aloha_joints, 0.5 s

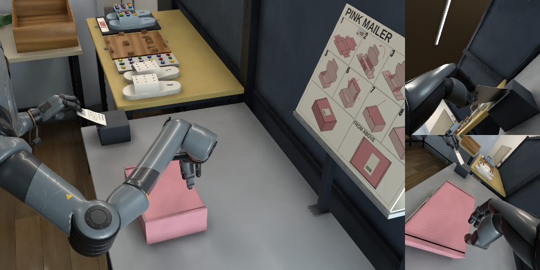R joints 41 52 -41 105 86 -67 -35, 555 -107 164, 1 0 -100, 16 99 0, 26, tips 17 26 123, 25 68 125, 6 68 125, -14 68 121. L joints -12 94 -75 115 -76 -98 146, 306 425 135, 77 39 -50, -54 0 -84, 0, tips 17 -40 123, 24 -52 124, 6 -54 124, -13 -47 121. Torso joints 718. Base. Camera 227 -1181 1053, 27 79 -55, 95 -32 1
[-0.214, 1.640, -1.303, 2.014, -1.329, -1.719, 2.551, 0.00, 0.017, -0.040, 0.123, 0.024, -0.052, 0.124, 0.006, -0.054, 0.124, -0.013, -0.047, 0.121, 0.715, 0.904, -0.724, 1.824, 1.499, -1.167, -0.614, 0.27, 0.017, 0.026, 0.123, 0.025, 0.068, 0.125, 0.006, 0.068, 0.125, -0.014, 0.068, 0.121, 0.718, 0.000, 0.000, 0.000]

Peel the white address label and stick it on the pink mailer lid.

[-0.212, 1.604, -1.277, 2.217, -1.368, -1.768, 2.312, 0.00, 0.018, -0.050, 0.120, 0.023, -0.045, 0.121, 0.006, -0.050, 0.122, -0.013, -0.047, 0.121, 0.715, 0.904, -0.724, 1.824, 1.499, -1.167, -0.613, 0.27, 0.018, 0.025, 0.123, 0.025, 0.068, 0.125, 0.006, 0.068, 0.125, -0.014, 0.068, 0.121, 0.718, 0.000, 0.000, 0.000]
